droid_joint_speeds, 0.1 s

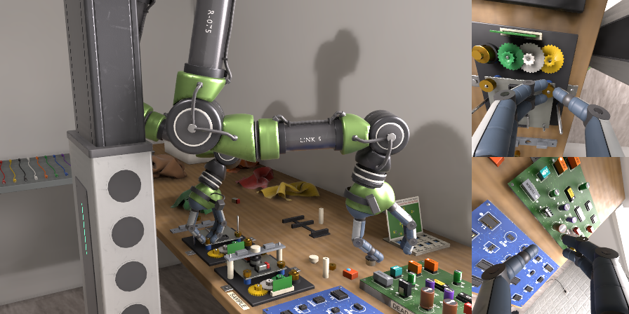R joints 31 -19 112 2 -109 2, 329 -364 948, 35 -20 -91, 76 -51 41, 37, tips 0 -28 145, 12 27 146, -12 26 146. L joints -38 -26 96 24 -102 37, 150 111 840, 0 0 -100, -100 0 0, 7, tips 0 12 142, 12 -12 145, -12 -11 144. Torso joints 826. Base. Camera -331 -968 1330, 46 86 -22, 88 -47 -2

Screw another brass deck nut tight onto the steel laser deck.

[0.00, 0.00, 0.00, 0.00, 0.00, 0.00, 0.71, 0.000, 0.000, 0.000, 0.000, 0.000, 0.000, 0.000, 0.000, 0.000, -0.09, 0.06, -0.02, -0.21, -0.26, -0.48, 1.00, 0.000, 0.000, 0.000, 0.000, 0.000, 0.000, 0.000, 0.000, 0.000, 0.000, 0.000, 0.000, 0.00]
